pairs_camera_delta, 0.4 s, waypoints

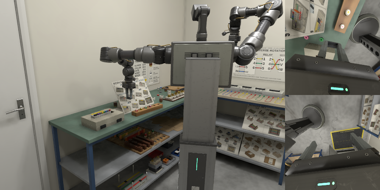R 686 -331 1645, 1 97 25, 60 -20 77, 110. L -111 12 1795, 1 97 25, 76 16 -63, 31. Base. Camera 635, -1 -97 -25

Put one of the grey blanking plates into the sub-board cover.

R: position x=+0 y=+0 z=+0 | L: position x=-137 y=+48 z=-90 rotation rx=-0.1 ry=-0.6 rz=+0.2 grip=-31 | base forward=+0 left=+0 turn_left=+0.0
